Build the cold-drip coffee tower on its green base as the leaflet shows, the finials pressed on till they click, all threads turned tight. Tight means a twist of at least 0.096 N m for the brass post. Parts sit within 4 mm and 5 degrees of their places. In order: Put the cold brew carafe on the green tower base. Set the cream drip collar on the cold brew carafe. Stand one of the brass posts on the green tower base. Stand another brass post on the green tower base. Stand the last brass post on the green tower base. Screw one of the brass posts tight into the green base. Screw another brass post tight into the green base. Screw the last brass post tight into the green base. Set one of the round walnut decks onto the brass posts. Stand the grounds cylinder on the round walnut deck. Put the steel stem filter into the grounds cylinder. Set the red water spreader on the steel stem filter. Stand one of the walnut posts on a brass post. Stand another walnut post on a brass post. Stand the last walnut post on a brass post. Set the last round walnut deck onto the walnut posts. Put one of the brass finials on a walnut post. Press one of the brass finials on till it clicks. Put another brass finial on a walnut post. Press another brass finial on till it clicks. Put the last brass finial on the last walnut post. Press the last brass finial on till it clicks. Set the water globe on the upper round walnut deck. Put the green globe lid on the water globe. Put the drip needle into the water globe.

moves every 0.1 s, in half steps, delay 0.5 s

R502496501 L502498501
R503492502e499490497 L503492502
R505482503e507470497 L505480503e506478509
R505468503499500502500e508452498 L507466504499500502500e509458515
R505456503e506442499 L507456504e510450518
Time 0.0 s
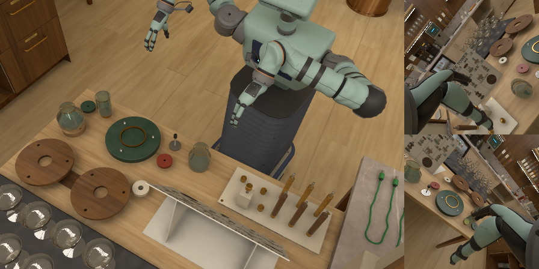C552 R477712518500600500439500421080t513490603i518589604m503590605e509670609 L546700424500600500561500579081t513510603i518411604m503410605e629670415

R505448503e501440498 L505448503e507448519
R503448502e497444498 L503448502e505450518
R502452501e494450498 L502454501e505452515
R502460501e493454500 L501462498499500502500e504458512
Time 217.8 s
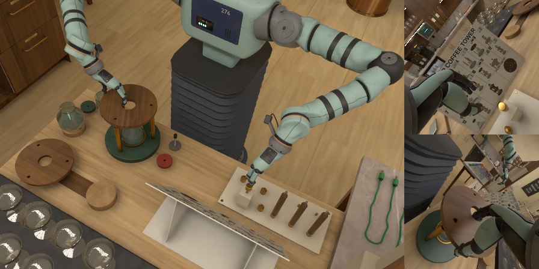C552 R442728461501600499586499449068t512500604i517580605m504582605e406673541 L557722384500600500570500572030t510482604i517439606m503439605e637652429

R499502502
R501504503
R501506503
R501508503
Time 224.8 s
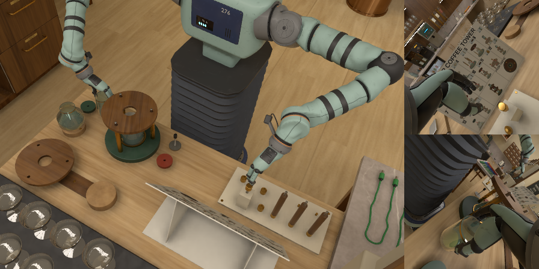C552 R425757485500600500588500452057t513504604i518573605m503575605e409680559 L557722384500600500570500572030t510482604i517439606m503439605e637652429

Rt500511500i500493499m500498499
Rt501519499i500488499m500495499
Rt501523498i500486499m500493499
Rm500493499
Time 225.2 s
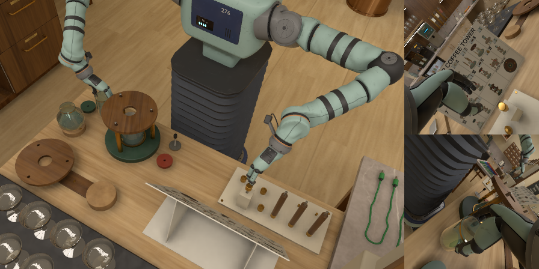C552 R425757485500600500588500452054t513504604i518571606m503570605e409680559 L557722384500600500570500572030t510482604i517439606m503439605e637652429

Rt502522497i499485498m500492499
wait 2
R502466501e494474501
R503432499
R507408497500502500500
R508396495
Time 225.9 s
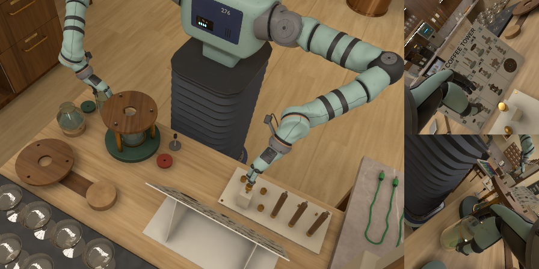C552 R425757485500600500588500452050t512507605i518570606m503569605e409680559 L557722384500600500570500572030t510482604i517439606m503439605e637652429

R508392495
R509392494501502498500
R510392492
R511394490500502500500
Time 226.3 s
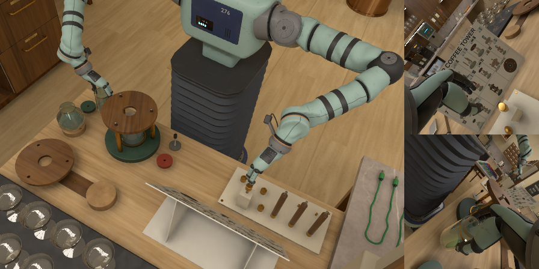C552 R425750485500600500588500452050t513506604i518569606m503569605e408674560 L557722384500600500570500572030t510482604i517439606m503439605e637652429

R516404486500504500500
R526420478501506498500
R543444459499510497500
R559466441499514497500t500522497
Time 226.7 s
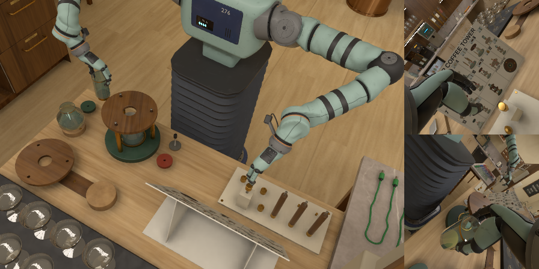C552 R427726484499600500587500450050t513506604i518569606m503569605e408661562 L557722384500600500570500572030t510482604i517439606m503439605e637652429

R567484432500516500500e486520429
R572496428500518500500e490520420
R572506428498518499500
R568516434497516501500
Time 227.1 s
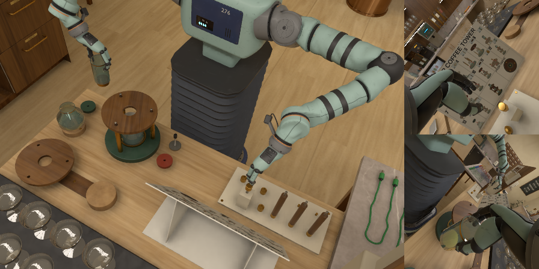C552 R431706480499600500585501448050t513506604i518569606m503569605e408653562 L557722384500600500570500572030t510482604i517439606m503439605e637652429

R551530454497512501500
R531534474498508499500
R513522491
R503508499
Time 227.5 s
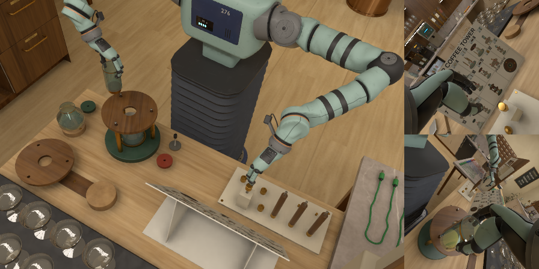C552 R444702465499600501578501438050t512507604i518569606m503569605e405657547 L557722384500600500570500572030t510482604i517439606m503439605e637652428

R501500503
hold
hold
R499502502497500501500
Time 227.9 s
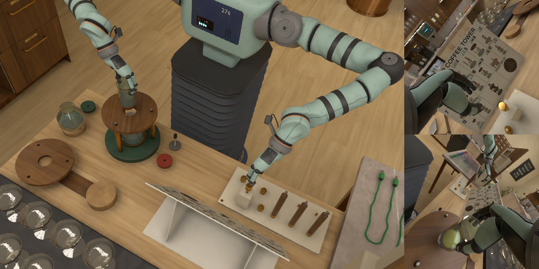C552 R456708454500600501572501431050t512507604i518569606m503569605e405663533 L557722383500600500570500572030t510482604i517439606m503439605e637652429

R497506501
R498508503
R500508504
R501506503
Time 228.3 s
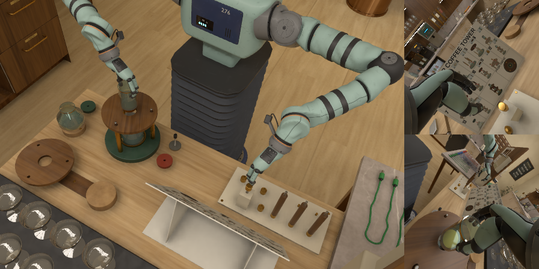C552 R456709453500600501572501430050t512506604i518569606m503569605e405664533 L557722384500600500570500572030t510482604i517439606m503439605e637652429

R502506501
R501514503
R501520503
R499518502
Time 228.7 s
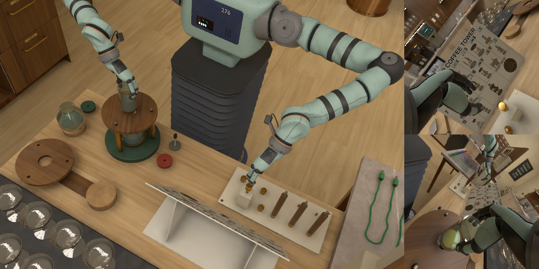C552 R456711453500600500572500430050t512506604i518569606m503569605e405665533 L557722384500600500570500572030t510482604i517439606m503439605e637652429

R499512502
R501504503
hold
hold
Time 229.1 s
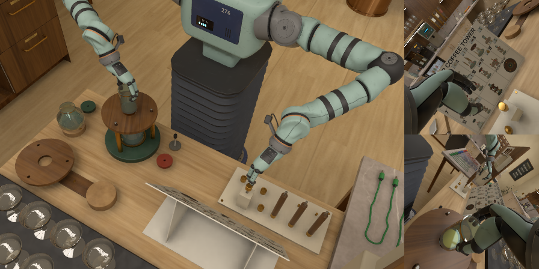C552 R456714453499600500572500430050t512506604i518569606m503569605e405667533 L557722384500600500570500572030t510482604i517439606m503439605e637652429

hold
Rt500511499i500493499m501496499
Rt500501500i500500501m500499500
Rt500499500i500501500m500501500
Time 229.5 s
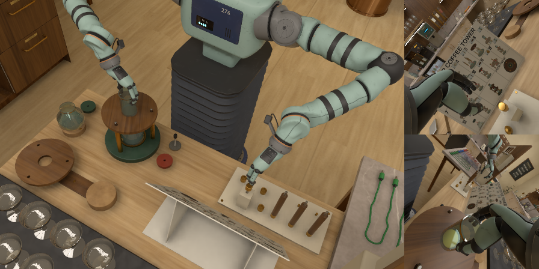C552 R456718453500600500572500430050t512506604i518569606m503569605e406669533 L557722384500600500570500572030t510482604i517439606m503439605e637652429

R501498503t500499500i500502500m500502500
Rt500499500i500502500m500503500
Rt500498500i500503500m500503500
Rt500492500i500508500m500509500
Rt500490500i500510500m500511500
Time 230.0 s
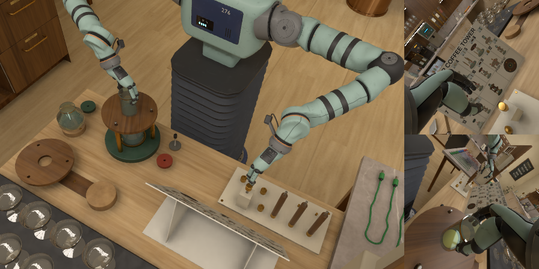C552 R456718453500600499572500430053t512505604i518571606m503570605e406669533 L557722384500600500570500572030t510482604i517439606m503439605e637652429

Rt501494500
hold
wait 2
R499468502 L470506502500502500500t502501501i500499500m500499500
R495440504500502500500 L438514501500504500500
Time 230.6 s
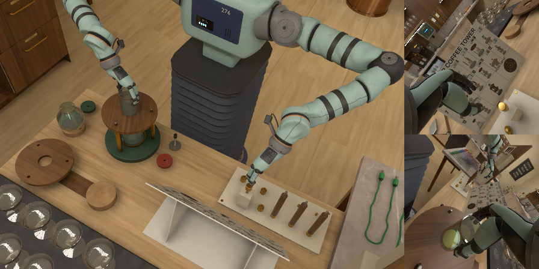C552 R456718453499600500572500430068t512497604i518579606m503579606e406669533 L557722384500600500570500572030t510482604i517439606m503439605e637652429

R485438509500506500500 L419522505500506500500t502501500
R468448517500510500500 L406526513500508500500
R441468529501518498500 L401526525497508501500
R420484539501526498500 L405526534497508501500
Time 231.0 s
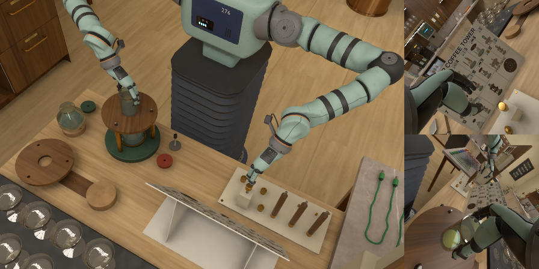C552 R456717453499600500572500430075t513496604i518583606m503583605e406669533 L556723384500600500570500572030t510482604i517439606m503439605e637652429

R409498546500530500500 L412526548500510500500
R409506546500532500500 L417528559500510500500
R410516544500532500500 L426528567499508502500
R411522543500530500500 L435528572499508502500
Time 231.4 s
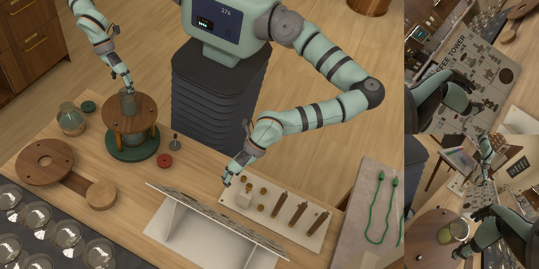C552 R450705456499600500567500426075t513496604i518583606m503583605e405661537 L537729385500600501573499568032t512483604i517439606m503438605e627666419

R412524541502530501500 L442528579500508500500
R412526541502530501500 L448526585500508500500
R411526543499530502500 L456524591499508502500e446546506
R413524544499530502500 L461522594499506502500
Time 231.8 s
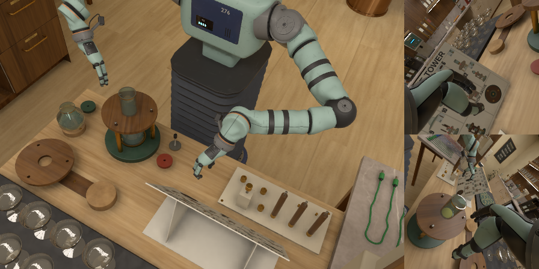C552 R430705465500600500548499412075t513496604i518583606m503583605e406655555 L518736396500600501578499563032t512483604i517439606m503438605e612680413

R416524542502530501500 L467522596500506500500
R423526539502528501500 L473520599500508500500
R444532528500520500500 L477520595500506500500
R468532517501510503500 L483522589500506500500
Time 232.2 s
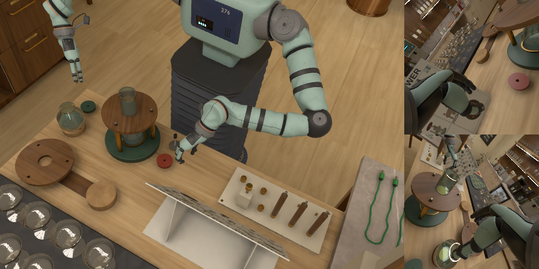C552 R410712475501600500526500404075t513496604i518583606m503583605e409650566 L505742414500600500582500558032t512483604i517439606m503438605e599692413

R488520507501504503500 L490528567
L496530540502502501500
L500518519
hold
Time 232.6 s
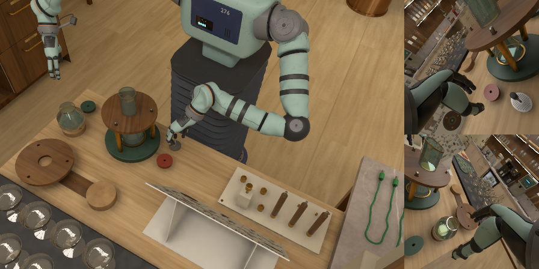C552 R391718484501600500505500400075t513496604i518583606m503583605e412648571 L498747436500600500584500554032t512483604i517439606m503438605e587704417

hold
hold
hold
hold
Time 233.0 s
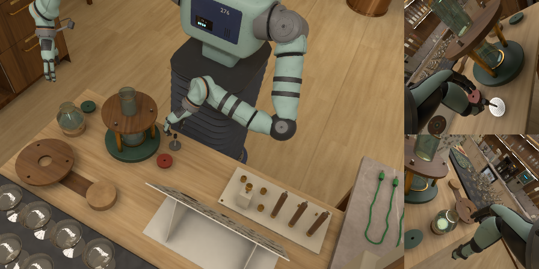C552 R388723485500600500502500400075t513496604i518583606m503583605e411650570 L495754449500600500586500552032t512483604i517439606m503438605e581713424

L504498498
R506496499
L504498500
hold
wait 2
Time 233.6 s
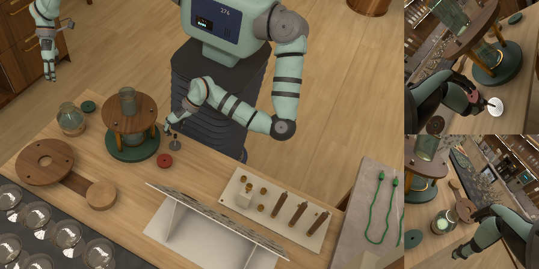C552 R388723485500600500502500400075t513496604i518583606m503583605e411650570 L495754449500600500586500552032t512483604i517439606m503438605e581713424

L503512499e498496499
L504526500
L504528500
R503496502 L503524502500502500500
L503512502
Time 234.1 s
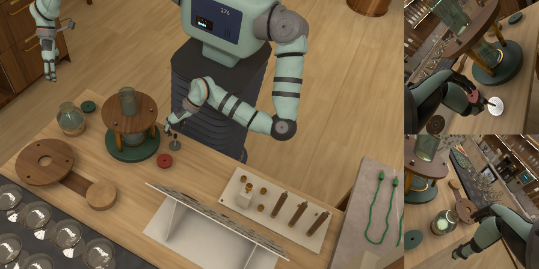C552 R389722485500600500502500400075t513496604i518583606m503583605e411650570 L496754449500600500586500552032t512483604i517439606m503438605e581713424

hold
L502498501
hold
hold
